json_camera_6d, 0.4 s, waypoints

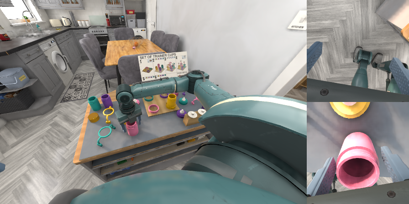R -112 125 535, 0 75 66, 82 -38 43, 73. L -460 204 243, 0 76 65, 71 -46 53, 110. Base. Head -38 41. Camera 512, 0 -75 -66
{"right": {"position": [-0.112, 0.125, 0.535], "rotation": [-0.569, -0.540, 0.620, 0.822, -0.376, 0.427], "gripper": 0.073}, "left": {"position": [-0.460, 0.204, 0.243], "rotation": [-0.701, -0.465, 0.541, 0.714, -0.456, 0.532], "gripper": 0.110}, "base": [0.000, 0.000, 0.000], "head": [-0.668, 0.718]}

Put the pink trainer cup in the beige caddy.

{"right": {"position": [-0.112, 0.125, 0.536], "rotation": [-0.569, -0.540, 0.620, 0.822, -0.376, 0.427], "gripper": 0.045}, "left": {"position": [-0.460, 0.203, 0.242], "rotation": [-0.701, -0.465, 0.541, 0.714, -0.456, 0.532], "gripper": 0.110}, "base": [0.000, 0.000, 0.001], "head": [-0.666, 0.718]}
